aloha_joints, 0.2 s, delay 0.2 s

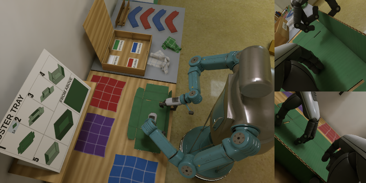R joints 58 20 -85 122 -1 -96 81, 440 -6 46, 24 3 -97, 96 12 24, 26, tips 18 18 106, 17 75 107, 6 44 75. L joints 47 24 -36 88 69 -82 -51, 507 110 17, 1 0 -100, -8 100 0, 57, tips 15 -11 125, 21 -83 126, 4 -82 125. Torso joints 250. Base. Camera 467 628 1256, 13 -50 -85, -97 -25 0
[0.824, 0.418, -0.623, 1.530, 1.198, -1.429, -0.888, 0.60, 0.015, -0.011, 0.125, 0.021, -0.083, 0.126, 0.004, -0.082, 0.125, 1.015, 0.349, -1.486, 2.123, -0.012, -1.675, 1.412, 0.27, 0.018, 0.018, 0.106, 0.017, 0.075, 0.107, 0.006, 0.044, 0.075, 0.250, 0.000, 0.000, 0.000]

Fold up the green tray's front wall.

[0.816, 0.413, -0.634, 1.502, 1.188, -1.419, -0.910, 0.59, 0.013, -0.012, 0.124, 0.021, -0.079, 0.125, 0.004, -0.088, 0.127, 0.994, 0.350, -1.504, 2.133, -0.039, -1.683, 1.423, 0.27, 0.017, 0.018, 0.106, 0.016, 0.074, 0.108, 0.006, 0.044, 0.075, 0.249, 0.000, 0.000, 0.000]
